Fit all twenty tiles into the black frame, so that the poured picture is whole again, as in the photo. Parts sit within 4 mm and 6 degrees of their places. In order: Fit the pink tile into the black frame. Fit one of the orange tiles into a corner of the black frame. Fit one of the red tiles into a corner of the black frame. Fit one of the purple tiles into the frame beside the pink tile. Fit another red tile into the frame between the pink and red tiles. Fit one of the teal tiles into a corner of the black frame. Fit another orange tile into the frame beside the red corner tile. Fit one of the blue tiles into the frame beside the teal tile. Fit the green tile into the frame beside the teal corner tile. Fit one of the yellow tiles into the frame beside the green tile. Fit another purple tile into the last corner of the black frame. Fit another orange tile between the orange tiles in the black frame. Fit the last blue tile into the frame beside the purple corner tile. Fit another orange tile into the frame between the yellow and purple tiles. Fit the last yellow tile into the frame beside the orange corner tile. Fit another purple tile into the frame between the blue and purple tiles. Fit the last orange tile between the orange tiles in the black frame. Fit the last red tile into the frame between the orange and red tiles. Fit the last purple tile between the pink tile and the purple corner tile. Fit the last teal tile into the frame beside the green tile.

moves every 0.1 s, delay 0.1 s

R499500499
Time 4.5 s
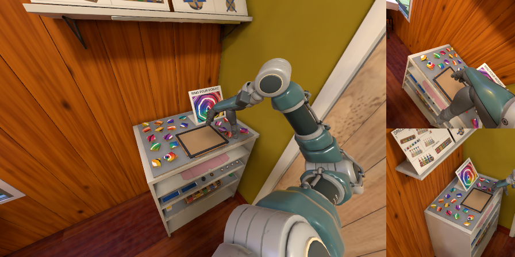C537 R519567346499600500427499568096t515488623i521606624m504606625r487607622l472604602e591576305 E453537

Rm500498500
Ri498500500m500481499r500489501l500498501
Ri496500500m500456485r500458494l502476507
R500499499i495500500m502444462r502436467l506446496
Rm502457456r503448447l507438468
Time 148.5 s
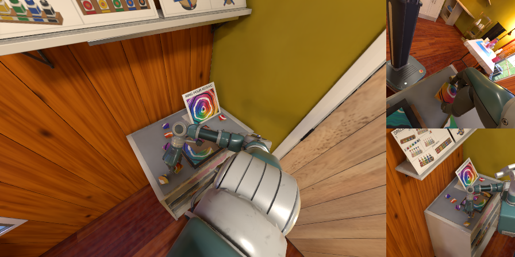C549 R474657327500600498450498413032t515514624i515577626m506543567r491540559l479540554e558604320 E447549

R537495535498509499500m500500497r499501498l500501498
R540499537498510498500
R540500538499509497500
R540500537499509498500m500501499r500501499l500501499
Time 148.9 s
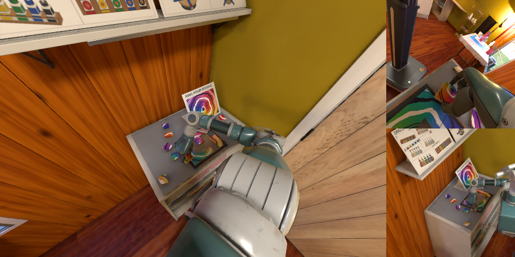C549 R489654342501600495440497420032t515514624i515577626m506544564r490541557l478541552e566597320 E447549

R540500537499509498500
R538502535499509498500
R532504530498508498500r500502499
R524507522499507498500
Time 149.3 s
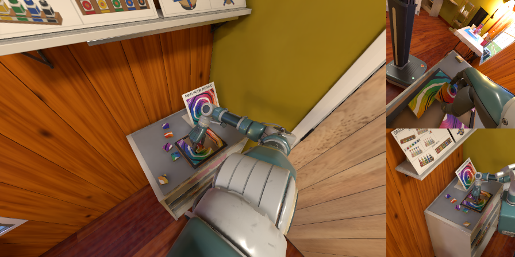C549 R505655357502600493430496429032t515514624i515577626m506544563r490542556l478542551e569594320 E447549

R515509514499505499500
R508508506500503499500
R502504501
hold
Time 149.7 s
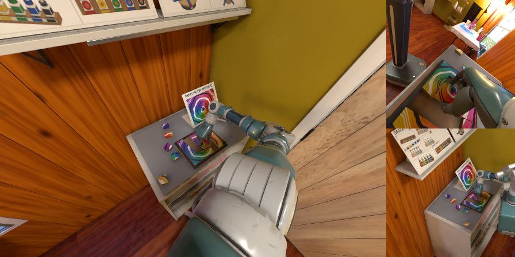C549 R511658363503600491425496434032t515514624i515577626m506544563r490543556l478542551e568594320 E447549

hold
hold
hold
R500500497500501500500
R500502497
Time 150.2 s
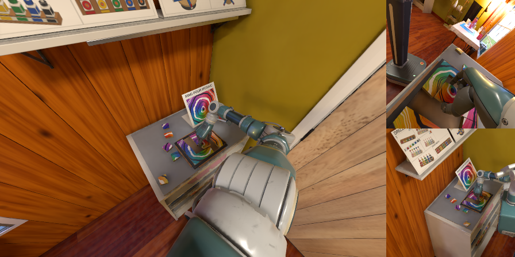C549 R511659363503600491425497434032t515514624i515577626m506544563r490543556l478542551e568594320 E447549

R500504497
R499503499
R498501501
R498500501
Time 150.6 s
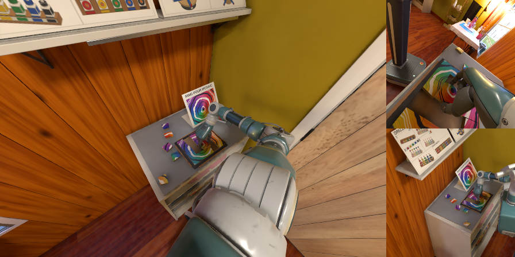C549 R510660363503600491425496434032t515514624i515577626m506544563r490543556l478542551e567595320 E447549

hold
R500500499
R500501499
R501502498502500501500
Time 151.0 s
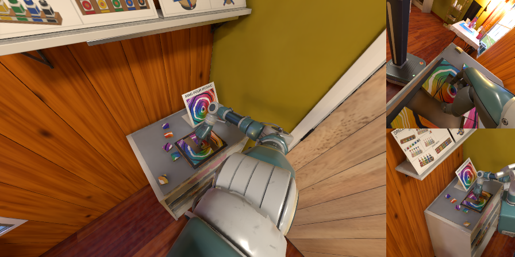C549 R510660363503600491425496434032t515514624i515577626m506544563r490543556l478542551e567595320 E447549

R501502498504500503500
R501501497505500504500
R501501497506500504500
R501503497505500502500
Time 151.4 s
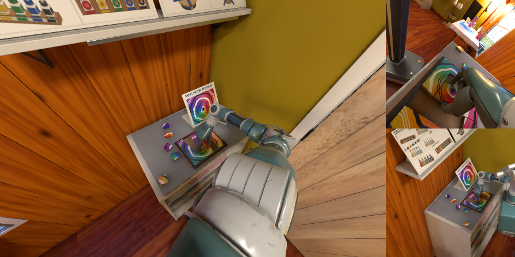C549 R510661363499600497425497434032t515514624i515577626m506544563r490543556l478542551e569596317 E447549

R500504497
R500503499
R500503499
R500503499
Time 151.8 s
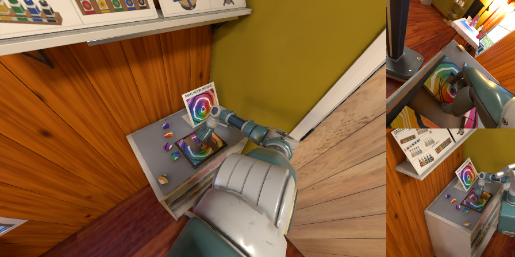C549 R510663363498600499425498434032t515514624i515577626m506544563r490543556l478542551e570597316 E447549

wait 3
Rt500505500i500495500
Rt499500500i500499500
Rt500499500i500501500
Rt500498500i500502500
Rt500498500i500502500
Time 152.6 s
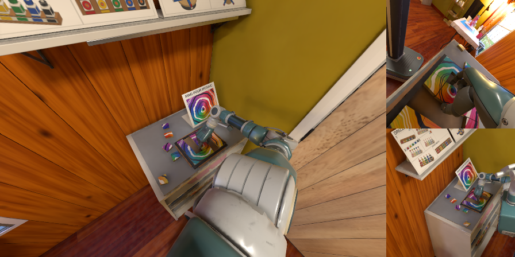C549 R510664363498600499425498434035t515512624i515579626m506544563r490543556l478542551e570597316 E447549

Rt500497500i500503500
Ri500504500m500500502r500499501l500499501
Rt500499500m500499506r500499502
Rm500498507r500498506l501498505
Rm500499507r500499504l500499504
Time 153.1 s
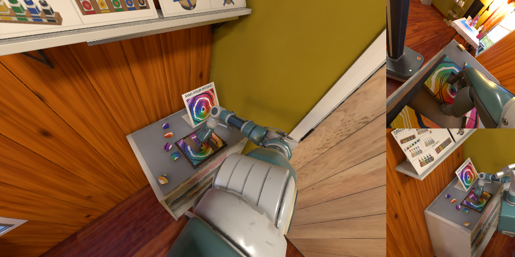C549 R510664363498600499425498434039t515510624i515583626m506544567r490542557l478541552e570597316 E447549

Rm500500505r500499507l501499506
Rm500501504l500499504
R500495499t500501500r500499505l501499503
R500488499r500500502
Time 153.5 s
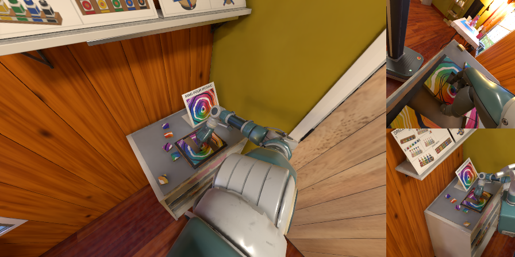C549 R510664363498600499425498434039t515510624i515583626m506543573r490541564l479539558e570597316 E447549

R498482496r500500501l500500501
R493480492500502501500l500500501
R484483484500503500500
R473488474500504500500
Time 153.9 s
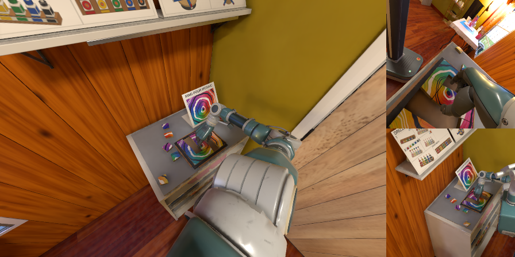C549 R509658362498600499424498435038t515510624i515583626m506544574r490540566l479539559e572595315 E447549

R464493465500505500500e502505493
R458497460500506500500
R456499458500505500500
R455500457500505501500
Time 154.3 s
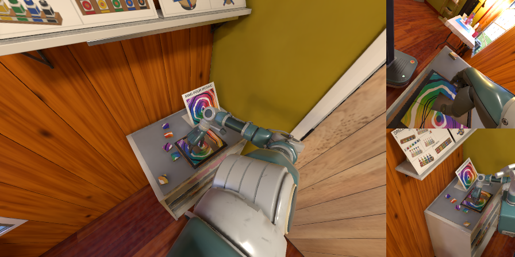C549 R493655347499600500419499441038t515510624i515583626m506544574r490540566l479539560e572598312 E447549

R455500458500505501500
R455500458500506500500
R455499458500506500500
R455500457500505501500
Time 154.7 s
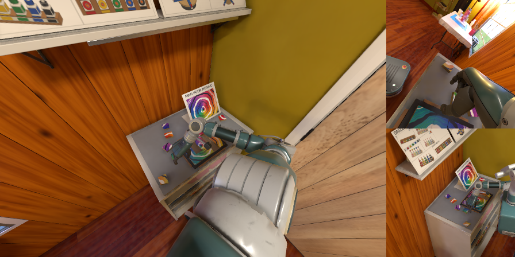C549 R475655330499600500415499447038t515510624i515583626m506544574r490540566l479539560e567604312 E447549

R459502460500505501500
R464506466499505501500
R473509475499504501500
R484512484500503501500
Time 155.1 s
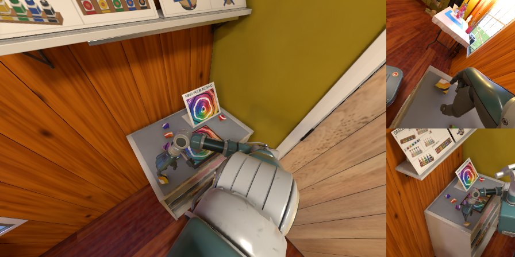C549 R459657315499600499412498453038t515510624i515583626m506544574r490540566l479539560e557614310 E447549

R493511491500502500500
R498506496500501500500
hold
hold
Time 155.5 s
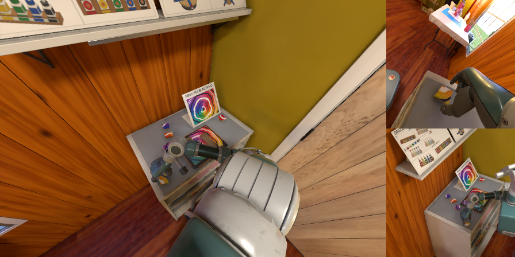C549 R456660312499600499411498455038t515510624i515583626m506544574r490540566l479539560e556616308 E447549

hold
Rt500504500i500497500
hold
Rt500504500
Ri500498500
Rt501507499i501493499m500500498r500500498l500500498
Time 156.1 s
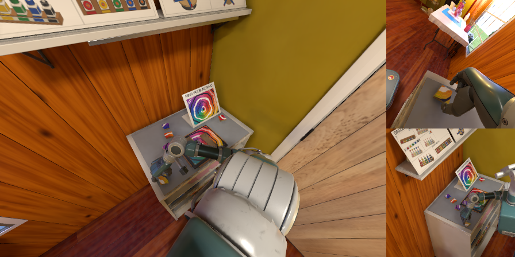C549 R456660312499600499411498455033t515514624i515580626m506544574r490540566l479539560e556616308 E447549

Rt500501500i500498500m500500501r499500500l501500500
R500503498m500500501r500500501
R500509498l500500501
R499513498t500498500e499505493
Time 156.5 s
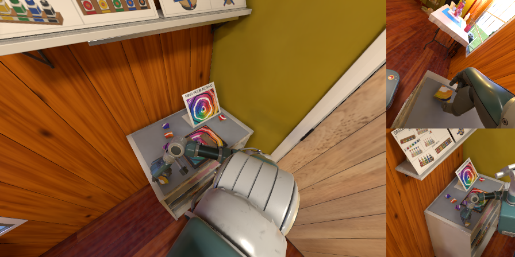C549 R456662312499600499411498455030t515516624i515578626m506544574r490540566l479539559e556616308 E447549

R499511498
R500507498
hold
hold
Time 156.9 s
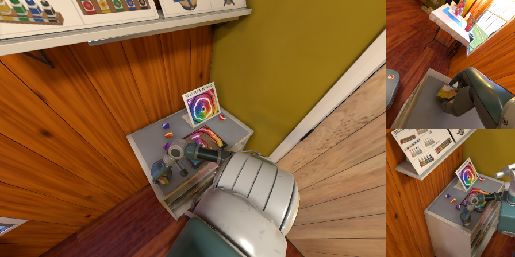C549 R456666312499600499411498455031t515515624i515578626m506544574r490540566l478539560e556618306 E447549

hold
Rt500505500i500494499
hold
Rt500505500i500494500
Rt500504500i500496500
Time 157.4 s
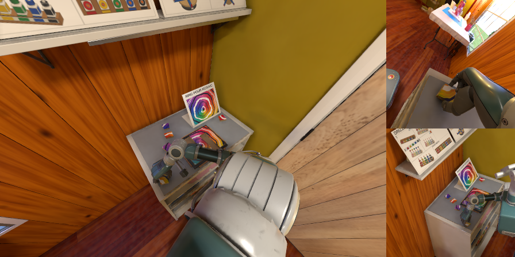C549 R456665312499600499411498455025t515519624i515573625m506544574r490540566l478539560e556618306 E447549

Rt500499500i500496500
Rt500503499m500500499r500500499
Rt500508499i501493499m500500497r500500497l501501498
Rt501510499
R500496499t501510499i501492498m500500497r500500497l501500497
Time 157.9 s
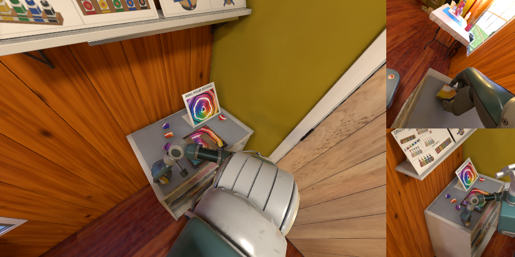C549 R456665312499600499411498455023t515520624i515572625m506544573r490541565l479539558e556618306 E447549

R501490499i501491498m500500497r500500497l500500498
R504484500500503500500m500500497l500500498
R507479502500508500500m500500497r500500497l500500498
R516479508501514500500m500500497r500500497l501501498
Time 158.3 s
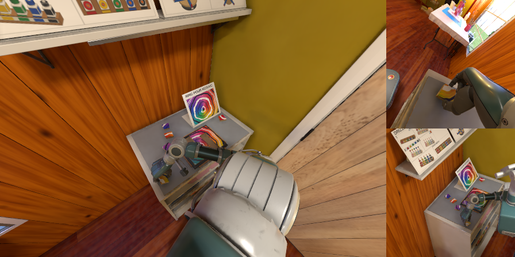C549 R457661312499600499409498458022t515520624i515572625m506544569r490540561l479540556e558616307 E447549

R528483517501520500500e532486485
R539490524501523500500m500500497r500501497l500501498e539483475
R546496529502524500500e540483468
R549499531502524500500m500500497l500500498e536484464
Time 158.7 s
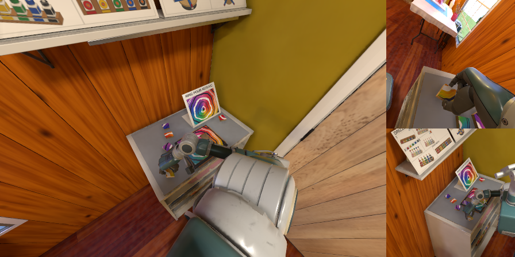C549 R469655321498600501401498485022t515520624i515572625m506544566r491541558l479541553e572609298 E447549

R549500532502524499500m500501498r499501498l500501498e529487462
R549500533502525499500
R549501533503525499500
R549502533502525498500
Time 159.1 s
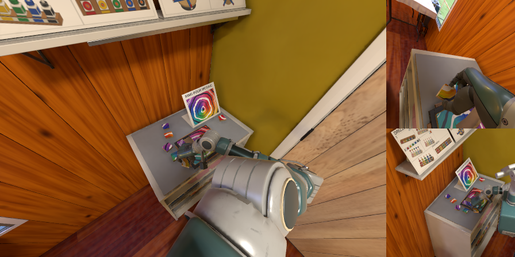C549 R490655335499600504402498519023t515520624i515572625m506545563r490542556l478542551e582605282 E447549

R549501533502524498500
R548501533502524498500
R549501533502525498500
R545502531501524498500
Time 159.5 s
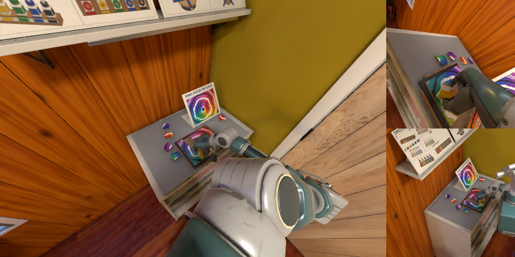C549 R510655349502600506414499551023t515520624i515572625m506545563r490542556l478542551e584604272 E447549

R539504527501522498500
R529507520501519499500
R518509513501515499500
R508508506501510499500
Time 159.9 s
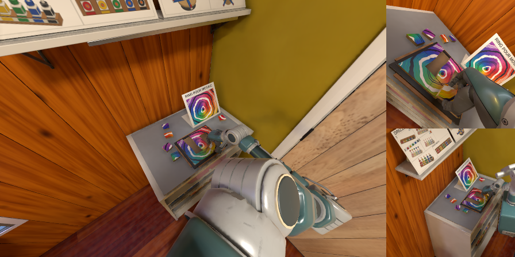C549 R525657359505600506433499574023t515520624i515572625m506545563r490542556l478542551e582607268 E447549

R502505502
hold
hold
hold
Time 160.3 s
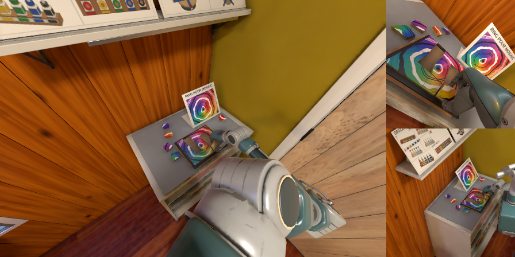C549 R527659360506600506438499578023t515520624i515572625m506545563r490542556l478542551e581609268 E447549

hold
hold
R498499500
hold
R498500500
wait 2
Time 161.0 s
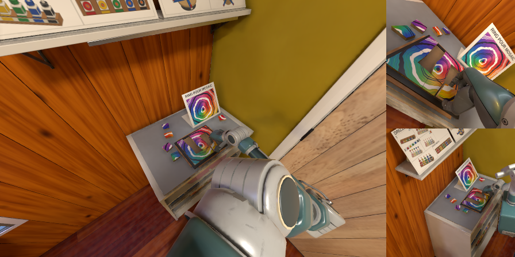C549 R527659360506600506438499578023t515520624i515572625m506545563r490542556l478542551e581609268 E447549

hold
R499500500500501499500
R499501500
R499503499
R499504499
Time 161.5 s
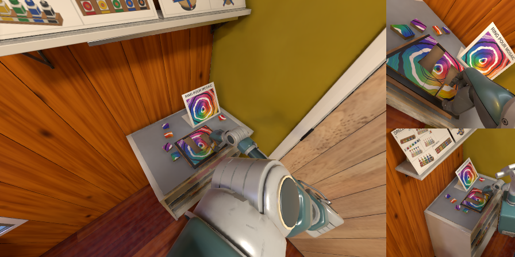C549 R527659360507600506438500579023t515520624i515572625m506545563r490542556l478542551e580609268 E447549

R498503500
R496501500
R496500500
R497500499
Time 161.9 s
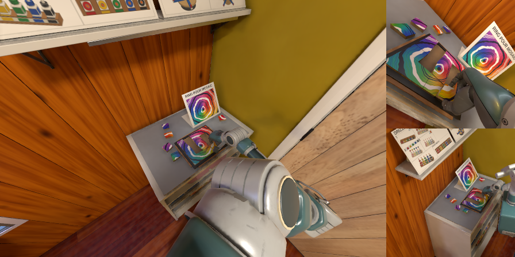C549 R526660360507600506438500579023t515520624i515572625m506545563r490542556l478542551e580610268 E447549

R499501499
R499502499
R500503500499500502500
R500502500498500504500
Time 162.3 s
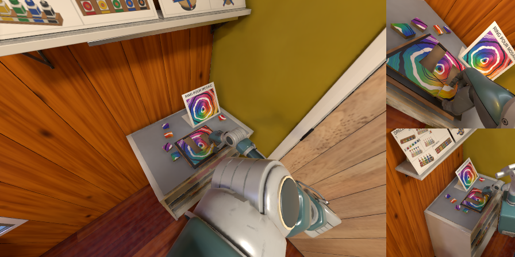C549 R526661360506600505439500579023t515520624i515572625m506545563r490542556l478542551e579610268 E447549

R501502500497500505500
R501502500497500505500
R501503500498500504500
R500503500
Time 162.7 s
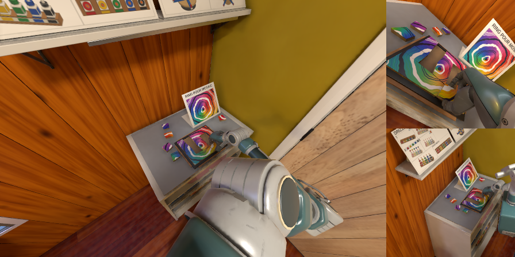C549 R526662360499600502439498579023t515520624i515572625m506545563r490542556l478542551e580609269 E447549

R499503500
R499503499
hold
R500501498
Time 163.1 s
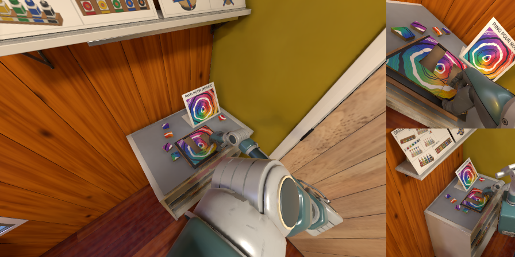C549 R526663360499600501439498579023t515520624i515572625m506545563r490542556l478542551e580609269 E447549

hold
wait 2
Rt501507499i500493499r500501500
R499500499t500502500i500498500
Rt500499500i500501500r500499500
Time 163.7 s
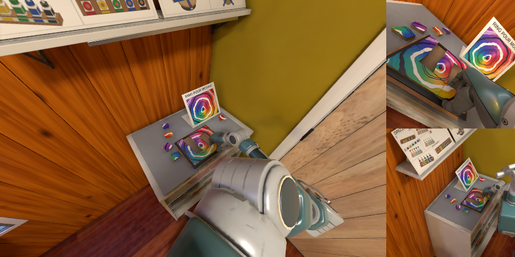C549 R526663360499600501439498579023t515520624i515572625m506545563r490542556l478542551e580609268 E447549

Rt500498500i501501500r500499500
Rt500498500i500502500
Rt500497500i500502500
Rt500494500i500505500m500500502r500500501l500499501
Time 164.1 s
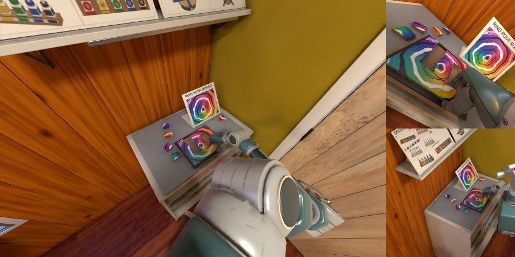C549 R526663360499600501439498579026t515519624i515574625m506545563r490541556l478542551e580609268 E447549

Rt500491500i500507500m500499505r500500504
Rt500491500m500500506r500499504l501498505
Rt500496500m500500506r500499507l500499503
Rt500501500m500500506l501498504
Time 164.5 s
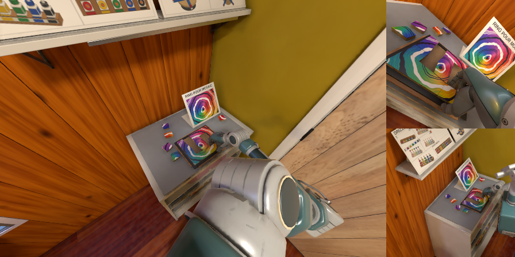C549 R526664360499600501439498579037t515510624i515581625m506544568r490541560l479540554e580609268 E447549

Rt500502500r500500504l500499504
Rm500499503r500500502
Rr500500502l500500503
R499498499
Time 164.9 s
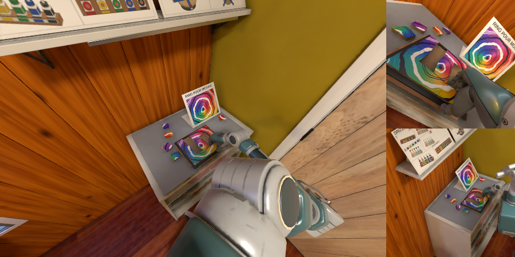C549 R526664360499600501439498579036t515512624i515581625m506544574r490540565l478539558e580609268 E447549

R499493499
R498487500
R493482503500501500500
R485481507500502500500
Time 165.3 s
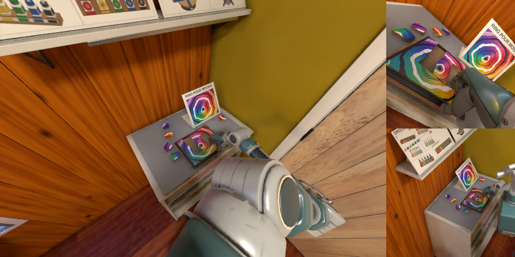C549 R526660360499600502439498579036t515512624i515581625m506543574r490540566l478539560e581609269 E447549

R472486515500503500500e486513524
R458491522500504500500
R448496528500504500500
R444498530500504499500
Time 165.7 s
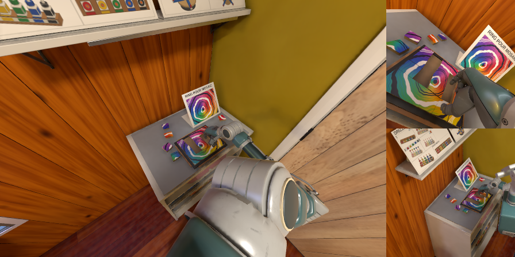C549 R513655367499600501443498582036t515512624i515581625m506543574r490540566l478539560e573615282 E447549

R444500530500504499500
R444500530501504500500
R443499530501504501500
R443499529501504501500
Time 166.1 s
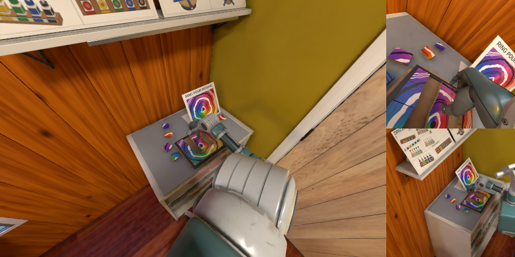C549 R490655380499600501447499585036t515512624i515581625m506543574r490540566l478539560e556621299 E447549

R444499529501505500500
R444499529501505500500
R444499529500504500500
R445501528500504501500
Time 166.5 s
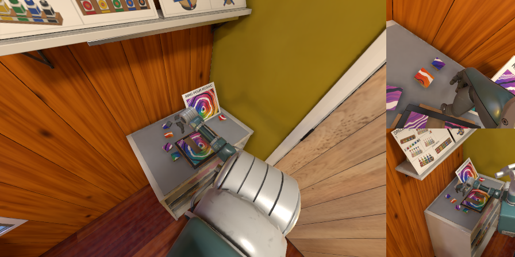C549 R467655392500600501453499588036t515512624i515581625m506543574r490540566l478539560e533622313 E447549

R451504525501504501500
R459507519501503501500
R473511512501503500500
R486513506
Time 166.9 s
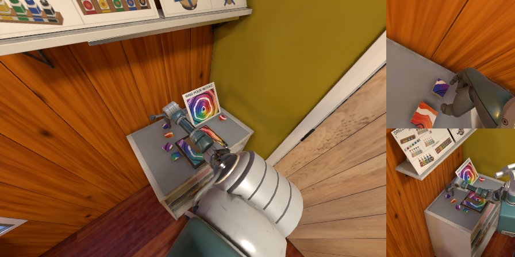C549 R449657403499600501458499591036t515512624i515581625m506543574r490540566l478539560e515619319 E447549

R495509501
R499503499
hold
hold
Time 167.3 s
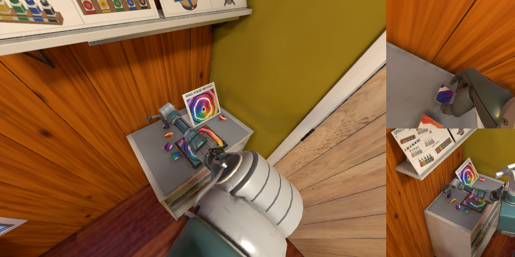C549 R446660404500600502459498591036t515512624i515581625m506543574r490540566l478539560e513619319 E447549

hold
R501499498
R502499498
R502499498
hold
